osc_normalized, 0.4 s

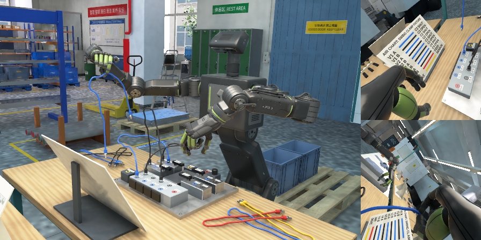R 577 -240 477, 35 57 -75, 5 78 62, 0, tips 18 36 107, 19 52 109, 7 45 63, -10 43 56, -22 42 51. L 552 267 268, -14 -18 -97, -79 61 0, 34, tips 15 -22 124, 24 -71 125, 6 -72 125, -10 -40 66, -21 -39 60. Base. Camera 1321 975 612, -68 -70 -23, -72 69 3

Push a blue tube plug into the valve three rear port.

[0.147, 0.301, 0.008, -0.021, -0.012, 0.032, 1.00, 0.000, 0.000, 0.000, 0.000, 0.000, 0.000, 0.000, 0.000, 0.000, 0.000, 0.000, 0.000, 0.000, 0.000, 0.000, 0.155, -0.336, -0.159, 0.007, -0.006, 0.106, 0.29, 0.000, 0.000, 0.000, 0.000, 0.000, 0.000, 0.000, 0.000, 0.000, 0.000, 0.000, 0.000, 0.000, 0.000, 0.000, 0.000, 0.000, 0.000]
